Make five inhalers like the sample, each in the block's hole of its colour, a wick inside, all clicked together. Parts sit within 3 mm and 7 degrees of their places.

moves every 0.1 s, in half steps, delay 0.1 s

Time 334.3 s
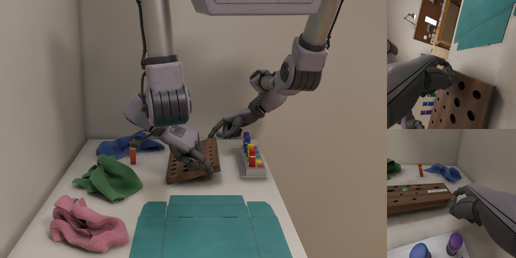C515 R526622667470588462417495555000t532578594i527611621m505540564r489538559l473536554e571553599 L499621609536585539415512551000t533422594i526391621m505460564r489462559l473464555e485561532

R503464490499494513500i499489503 L501462512501494484500
R505464489499492513500i499489503 L505462511501494487500i499514504
R505468489498492511500 L505462511502494489500
R506470488500494510500 L508464511502496489500
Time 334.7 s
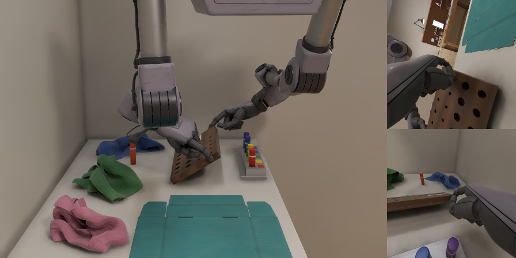C515 R526615667463585462417488555000t532578594i526610621m505540564r489538559l473536554e574555597 L499614609543581539416520551000t533422594i526391621m505460564r489462559l473464555e480561531

R506472488500494507500 L508468511500496490500
R507476490 L508474511500494493500
R507478493 L507476512501494494500
R503482490 L507480512
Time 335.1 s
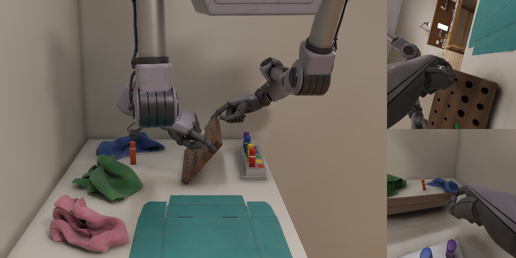C515 R527609666460583462418485555000t532578594i526610621m505540564r489538559l473536554e576556595 L501608609548579538418525551000t533422594i526390621m505460564r489462559l473464555e479561530

R502486489 L505484511502494496500
R503490490i499490503 L505486511
R503492490 L505488511499494496500
R503492490 L505488511i499515505
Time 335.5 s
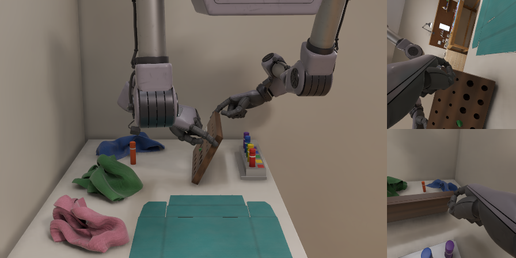C515 R528605667460583462418485555000t532578594i526610621m505540564r489538559l473536554e577556595 L502605609550577539418527551000t533422594i526390621m505460564r489462559l473464555e479561529

R502494489 L504490512
R500494490 L503492510500494497500
R500494490 L503492510i499514504
R501494492 L501490512i499513504
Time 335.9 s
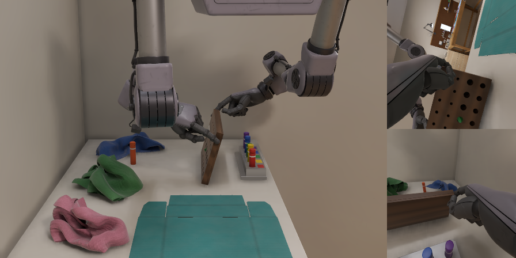C515 R529604667460583462418485555000t532578594i526610621m505540564r489538559l473536554e577556594 L503603609551576539419529551000t533422594i527389622m505460564r489462559l473464555e479561529

R500496490 L501490512
L503492510
hold
hold
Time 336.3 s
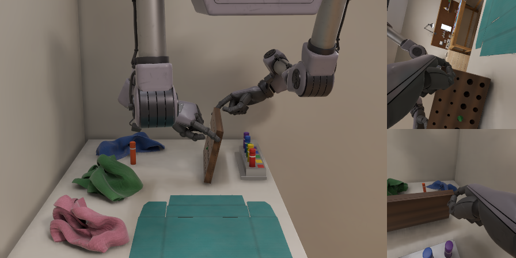C515 R529602667460583462418485555000t532578594i526610621m505540564r489538559l473536554e577556594 L503602609552576539419529551000t533422594i527389621m505460564r489462559l473464555e479561529

hold
Ri499490503
hold
Li499514503
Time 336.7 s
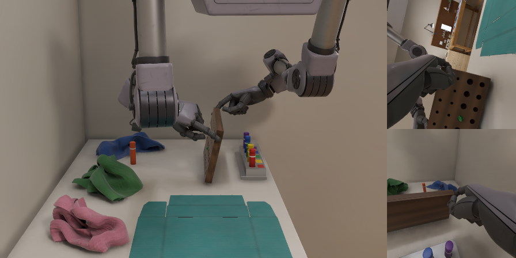C515 R529602667460583462418485555000t532578594i526610621m505540564r489538559l473536554e577556594 L503602609552576539419529551000t533422594i527388621m505460564r489462559l473464555e479561529

hold
R499500491 Li499515503 B500501500
Li498516504 B501507500
B502514500
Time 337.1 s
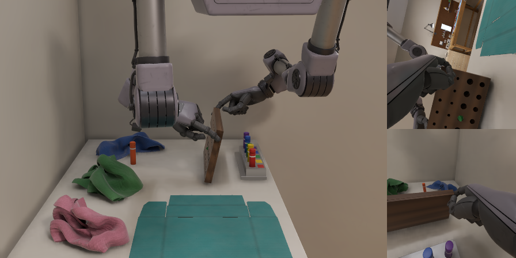C515 R529602667460583462418485555000t532578594i526610621m505540564r489538559l473536554e577556594 L503602609552576539419529551000t533422594i527389620m505460564r489462559l473464555e479561529

Li498517504 B502516500
R496502491 B501510500
hold
L505498511i498517504
